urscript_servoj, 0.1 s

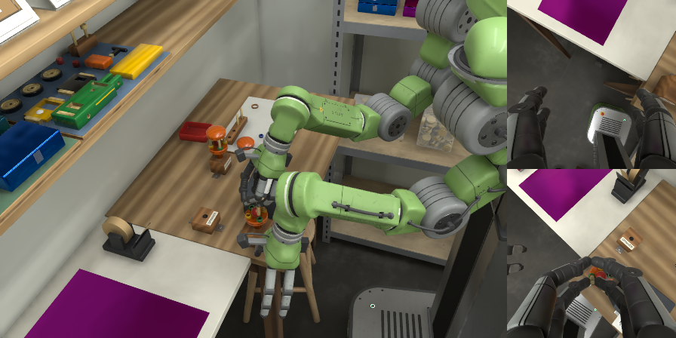R joints -40 -1 58 67 136 121 -126, 503 140 177, 36 24 -90, 55 -83 0, 0, tips 18 -6 146, 18 7 146, -18 11 147, -18 -9 147. L joints 24 -41 84 77 133 133 -147, 431 343 151, 25 7 -97, 26 -96 0, 126, tips 18 74 147, 18 -74 147, -18 -74 147, -18 74 147. Torso joints 793. Base. Camera 304 907 979, 18 -73 -66, -98 -18 -7
servoj([-0.6981, -0.0225, 1.0060, 1.1664, 2.3680, 2.1068, -2.1983]) # right
rq_move(255) # right
set_thumb([0.018, -0.006, 0.146]) # right
set_index([0.018, 0.007, 0.146]) # right
set_middle([-0.018, 0.011, 0.147]) # right
set_ring([-0.018, -0.009, 0.147]) # right
servoj([0.4171, -0.7138, 1.4629, 1.3429, 2.3277, 2.3179, -2.5593]) # left
rq_move(0) # left
set_thumb([0.018, 0.074, 0.147]) # left
set_index([0.018, -0.074, 0.147]) # left
set_middle([-0.018, -0.074, 0.147]) # left
set_ring([-0.018, 0.074, 0.147]) # left
set_torso([0.793])
set_base([0.000, 0.000, 0.0000])

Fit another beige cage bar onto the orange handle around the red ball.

servoj([-0.6955, -0.0245, 1.0030, 1.1705, 2.3735, 2.1000, -2.1953]) # right
set_thumb([0.018, -0.003, 0.144]) # right
set_index([0.018, 0.004, 0.144]) # right
set_middle([-0.018, 0.004, 0.144]) # right
set_ring([-0.018, -0.002, 0.144]) # right
servoj([0.4180, -0.7131, 1.4626, 1.3422, 2.3284, 2.3177, -2.5599]) # left
